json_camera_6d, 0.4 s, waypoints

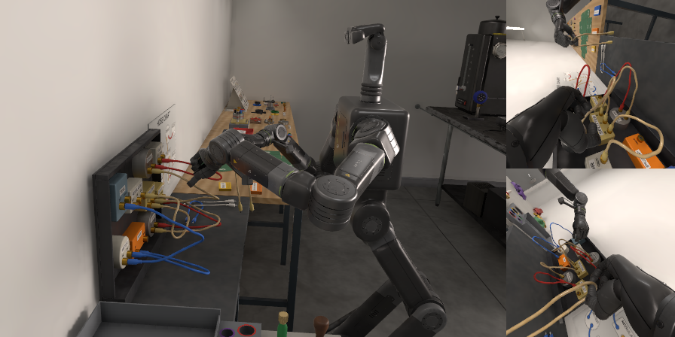R -58 -24 1600, -64 75 -17, -25 -41 -87, 0, tips 16 40 104, 20 49 107, 7 45 63, -10 43 56, -22 42 51. L -175 40 1301, -73 59 34, -21 28 -94, 13, tips 18 -27 106, 17 -67 107, 6 -43 75, -10 -41 66, -22 -39 59. Base. Camera 1513, 4 -95 -29
{"right": {"position": [-0.058, -0.024, 1.600], "rotation": [0.725, 0.517, -0.455, -0.254, -0.413, -0.874], "gripper": 0.000, "thumb": [0.016, 0.040, 0.104], "index": [0.020, 0.049, 0.107], "middle": [0.007, 0.045, 0.063], "ring": [-0.010, 0.043, 0.056], "little": [-0.022, 0.042, 0.051]}, "left": {"position": [-0.175, 0.040, 1.301], "rotation": [0.645, 0.759, 0.084, -0.210, 0.282, -0.936], "gripper": 0.013, "thumb": [0.018, -0.027, 0.106], "index": [0.017, -0.067, 0.107], "middle": [0.006, -0.043, 0.075], "ring": [-0.010, -0.041, 0.066], "little": [-0.022, -0.039, 0.059]}, "base": [0.000, 0.000, 0.000]}

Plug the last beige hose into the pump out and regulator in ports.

{"right": {"position": [-0.114, -0.008, 1.560], "rotation": [0.730, 0.529, -0.432, -0.281, -0.344, -0.896], "gripper": 0.000, "thumb": [0.019, 0.048, 0.101], "index": [0.022, 0.041, 0.102], "middle": [0.007, 0.044, 0.063], "ring": [-0.010, 0.043, 0.056], "little": [-0.022, 0.042, 0.051]}, "left": {"position": [-0.176, 0.041, 1.300], "rotation": [0.647, 0.758, 0.084, -0.211, 0.283, -0.936], "gripper": 0.013, "thumb": [0.017, -0.026, 0.106], "index": [0.017, -0.067, 0.107], "middle": [0.006, -0.043, 0.074], "ring": [-0.010, -0.041, 0.067], "little": [-0.021, -0.039, 0.060]}, "base": [0.000, 0.000, 0.000]}
